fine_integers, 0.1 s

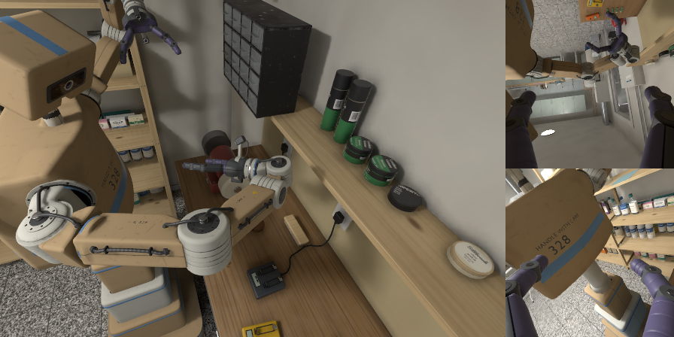R 336 -122 476, -74 63 -21, 63 57 -52, 99, tips 0 -58 146, 0 58 147. L 271 115 702, 8 -86 -50, 99 4 9, 126, tips 0 75 146, 0 -74 147. Camera 246 -656 958, 32 66 -68, 92 -38 7
33606,-12204,47619,-10552,-14337,-1034,9922,0,-5809,14601,0,5772,14673,27094,11524,70156,15685,15425,-8074,12610,0,7455,14602,0,-7408,14653

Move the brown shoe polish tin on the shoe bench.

35133,-11795,44685,-11206,-11553,-1048,9939,0,-5913,14614,0,5783,14697,27117,11518,70148,15690,15418,-8072,12610,0,7455,14602,0,-7408,14653
